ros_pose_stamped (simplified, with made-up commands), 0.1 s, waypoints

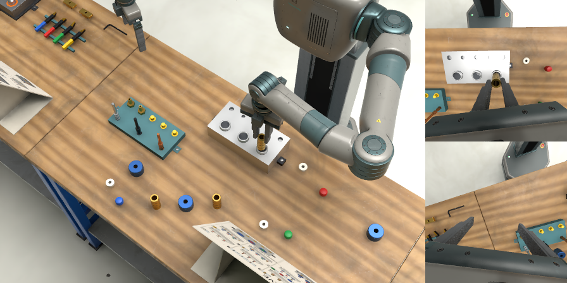R 402 -510 182, 0 0 -100, 42 91 0, 128. L 454 68 147, 0 1 -100, -14 99 1, 27. Base. Camera 1227 569 1701, -37 -34 -86, -62 78 -4
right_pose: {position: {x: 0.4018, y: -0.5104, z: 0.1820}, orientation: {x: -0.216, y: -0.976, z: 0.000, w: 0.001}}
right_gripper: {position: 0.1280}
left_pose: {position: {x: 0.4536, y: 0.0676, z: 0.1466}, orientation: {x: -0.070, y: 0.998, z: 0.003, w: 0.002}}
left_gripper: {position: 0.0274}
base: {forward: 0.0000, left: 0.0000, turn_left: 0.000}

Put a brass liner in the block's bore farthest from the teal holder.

right_pose: {position: {x: 0.4019, y: -0.5107, z: 0.1818}, orientation: {x: -0.217, y: -0.976, z: -0.001, w: -0.001}}
left_pose: {position: {x: 0.4509, y: 0.0706, z: 0.1407}, orientation: {x: -0.074, y: 0.997, z: 0.001, w: 0.001}}
left_gripper: {position: 0.0175}
base: {forward: 0.0006, left: -0.0003, turn_left: -0.001}
